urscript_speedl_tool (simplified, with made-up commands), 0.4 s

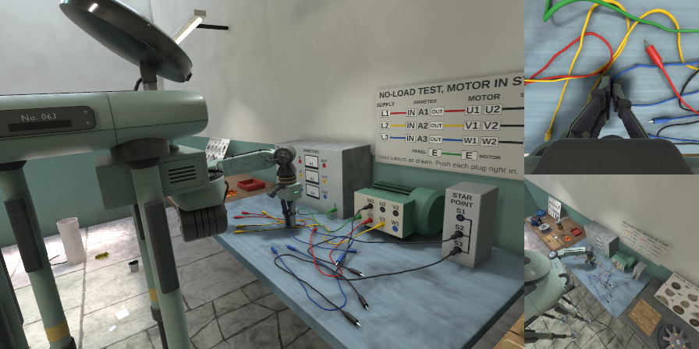R 73 399 932, 3 100 2, 52 0 -85, 3. Base. Camera 437, -2 23 97, 100 8 0

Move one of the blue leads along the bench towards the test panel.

speedl(in_tool([-0.015, -0.132, -0.007, 0.00, 0.00, 0.00]), a=5)
rq_move(254)
set_base([0.000, 0.000, 0.000])
